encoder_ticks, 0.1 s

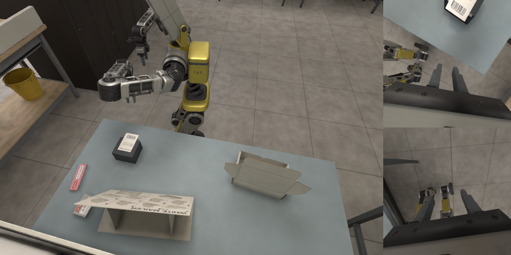R joints 107 58 -103 134 -83 84 -105, 314 -191 183, 0 1 -100, 0 -100 -1, 64. L joints 114 42 -114 131 -81 87 2, 311 187 176, -2 25 -97, 99 14 1, 26. Torso joints 417. Base. Camera -119 993 1008, 6 -61 -79, -100 -9 -1
3261,2707,873,3574,1101,3006,850,64,3350,2526,747,3538,1124,3042,2074,26,417,0,0,2048

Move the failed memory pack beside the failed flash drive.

3261,2707,873,3575,1101,3006,851,64,3351,2526,747,3540,1124,3042,2075,26,417,38,-1,2028
